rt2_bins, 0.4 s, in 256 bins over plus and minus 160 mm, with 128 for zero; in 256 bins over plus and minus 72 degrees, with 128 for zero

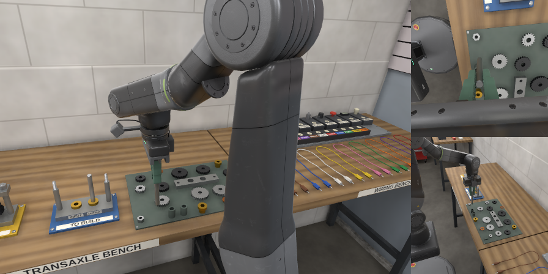R 456 86 139, 0 -1 -100, 100 -3 0, 11. Base. Camera -138 215 564, 82 -36 -45, -38 -92 6

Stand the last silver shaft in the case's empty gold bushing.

0 140 203 134 128 128 128 255 128 128 128
